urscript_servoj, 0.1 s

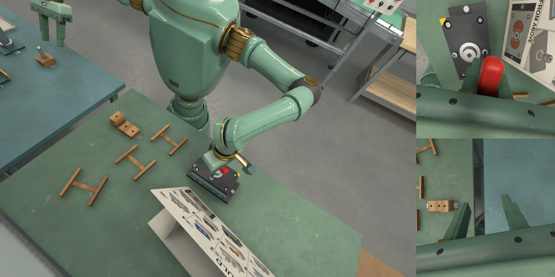R joints 102 64 -66 123 -132 115 9, 465 -272 311, 46 8 -88, 18 -98 0, 51. L joints 118 69 -109 97 -119 109 61, 468 422 182, -1 1 -100, 93 -36 -1, 20. Torso joints 324. Base. Camera 772 482 798, -52 -20 -83, -54 83 14
servoj([1.7778, 1.1239, -1.1436, 2.1534, -2.3059, 2.0155, 0.1591]) # right
rq_move(138) # right
servoj([2.0515, 1.2094, -1.8968, 1.6962, -2.0683, 1.9058, 1.0579]) # left
rq_move(210) # left
set_torso([0.324])
set_base([0.000, 0.000, 0.0000])

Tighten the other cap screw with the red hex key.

servoj([1.7837, 1.1223, -1.1446, 2.1509, -2.3046, 2.0187, 0.1570]) # right
servoj([2.1167, 1.1982, -1.9826, 1.6915, -2.0168, 1.8532, 0.5797]) # left
rq_move(254) # left
set_torso([0.323])
set_base([0.000, 0.000, 0.0002])
